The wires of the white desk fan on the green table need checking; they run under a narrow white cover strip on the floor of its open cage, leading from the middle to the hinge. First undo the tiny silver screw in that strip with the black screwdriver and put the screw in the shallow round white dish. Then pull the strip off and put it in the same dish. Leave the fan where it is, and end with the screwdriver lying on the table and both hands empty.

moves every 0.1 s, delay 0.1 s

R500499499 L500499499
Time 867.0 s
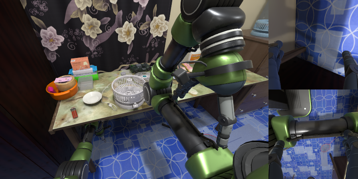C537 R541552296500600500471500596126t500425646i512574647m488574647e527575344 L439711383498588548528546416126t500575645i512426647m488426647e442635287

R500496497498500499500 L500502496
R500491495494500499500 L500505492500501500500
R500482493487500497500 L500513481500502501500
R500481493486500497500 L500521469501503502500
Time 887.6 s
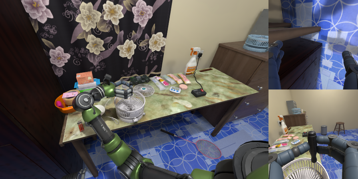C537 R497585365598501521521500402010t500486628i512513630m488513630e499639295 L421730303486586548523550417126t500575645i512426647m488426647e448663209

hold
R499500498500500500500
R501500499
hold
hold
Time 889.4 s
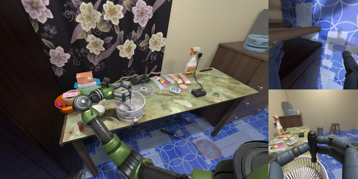C537 R497589363599501512512498401010t500486628i512513630m488513630e498638296 L421730304486586548523550417126t500575645i512426647m488426647e448663209

R507527497500522500500i500488493
R505527499501522500500
R503524500502519499500
R502520501502516499500
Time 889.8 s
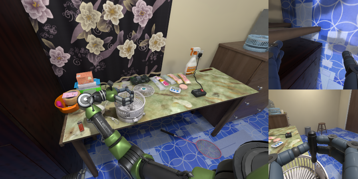C537 R499597362599501487487498401010t500486628i512513630m488513630e499636300 L421730303486586548523550417126t500575645i512426647m488426647e448663209

R501515501501512499500
R501510500501508500500
hold
hold
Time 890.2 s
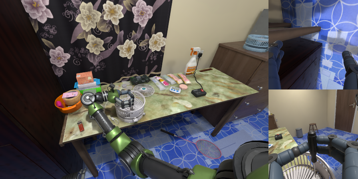C537 R500603362596499472472500404010t500486628i512513630m488513630e499633304 L421730303486586548523550417126t500575645i512426647m488426647e448663209

hold
hold
L500498499
R501500499e501496500 L500495499e500496501
Re502493499 L500490499e500490501
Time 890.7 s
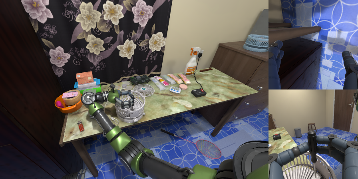C537 R500604362596500471471500404010t500486628i512513630m488513630e499633304 L421729303486586548523550417126t500575645i512426647m488426647e448663209

Re503488498 L501485500e500485501
Re503485497 L501481500e499481502
Re504483497 L501478500e499478502
Re504481497 L500476500e500477501
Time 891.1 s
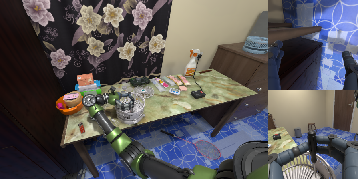C537 R500607360596500471471500404010t500486628i512513630m488513630e500634302 L421728302486587548523550417126t500575645i512426647m488426647e448662207

Re503482498 L500477500e500478501
Re503483498 L500480500e500480501
R501499500 L501484499e500485501
L501490499e500490501
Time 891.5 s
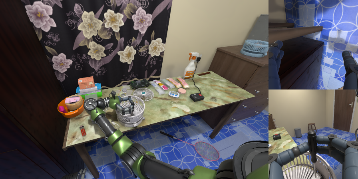C537 R499614364596500472472500404010t500486628i512513630m488513630e501634304 L421727305486586548524550417126t500575645i512426647m488426647e449661210

hold
R501499499 L500497500
hold
hold
hold
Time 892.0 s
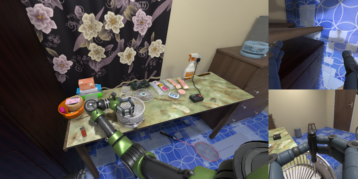C537 R500617362596500471471500404010t500486628i512513630m488513630e502636303 L421729304487587548523550417126t500575645i512426647m488426647e448662209

R501500499
R502502499
R504505498
R504506498
R503506498
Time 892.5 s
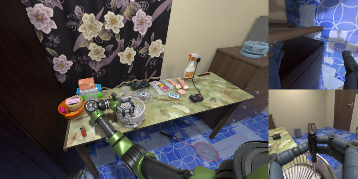C537 R501618362596500471471500404010t500486628i512513630m488513630e502636303 L421729304487586548523550417126t500575645i512426647m488426647e448662209

R501505499
R501504499
hold
hold
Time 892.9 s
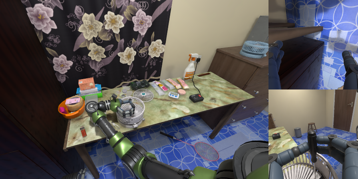C537 R501620362596500471471500404010t500486628i512513630m488513630e503637302 L421729304487586548523550417126t500575645i512426647m488426647e448662209

R501496500
R501492499
R502491496
R503493493
hold
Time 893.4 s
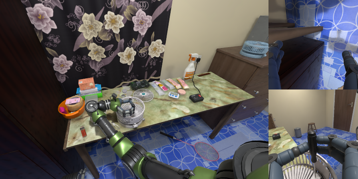C537 R501618362596500471471500404010t500486628i512513630m488513630e503637302 L421729304487587548523550417126t500575645i512426647m488426647e448662209

R502500496
R501502498t500513493m500488493
R501503499
R501504499
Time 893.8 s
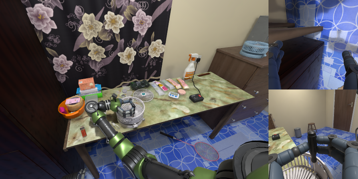C537 R502618360596500471471500404010t500486628i512513630m488513630e503638301 L421729304487586548523550417126t500575645i512426647m488426647e448662209

R501504499
R501503499500496500500
R501501499500490500500
R502501499500481500500
